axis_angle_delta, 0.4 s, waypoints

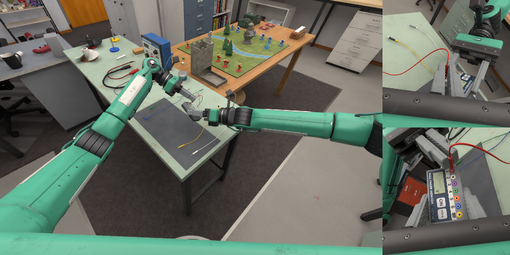R 643 11 105, 37 89 -25, 65 -44 -61, 55. L 697 16 140, -26 -84 -48, -93 8 36, 5. Camera 135 2 591, 66 2 -75, 4 -100 0

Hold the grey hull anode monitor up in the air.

right position: 0.0 -0.1 0.1; rotation: 0.43 -0.57 -0.70 0.4; gripper: 4.5
left position: -0.1 0.4 -0.3; rotation: -0.29 0.95 0.11 0.1; gripper: 0.0
